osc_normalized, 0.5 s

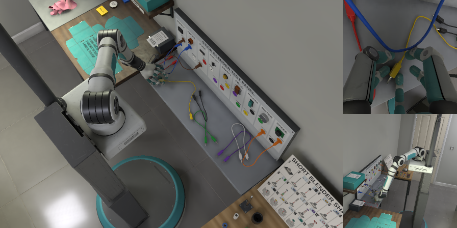R 519 277 30, 45 -52 -73, -86 -46 -21, 44, tips 0 -30 147, 28 -10 146, 17 24 147, -19 24 147, -29 -9 147. Base. Camera -69 -649 1692, 25 38 -89, 75 -66 -7

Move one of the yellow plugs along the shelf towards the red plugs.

[-0.003, 0.000, 0.095, 0.000, 0.000, 0.000, 0.43, 0.000, 0.000, 0.000, 0.000, 0.000, 0.000, 0.000, 0.000, 0.000, 0.019, -0.004, -0.008, 0.019, -0.007, -0.008, 0.000, 0.000, 0.000]
